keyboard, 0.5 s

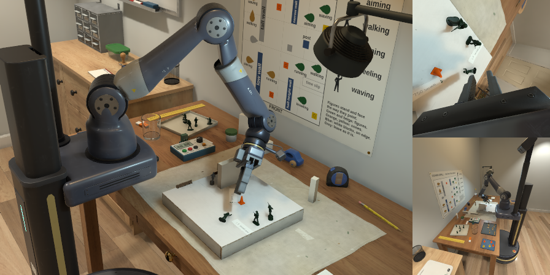R 111 731 1108, -31 67 -68, 19 -65 -73, 26. Base. Camera 861, 1 45 89, 100 -2 0

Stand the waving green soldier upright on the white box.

> a20 f9 w8 i12 q32 j29
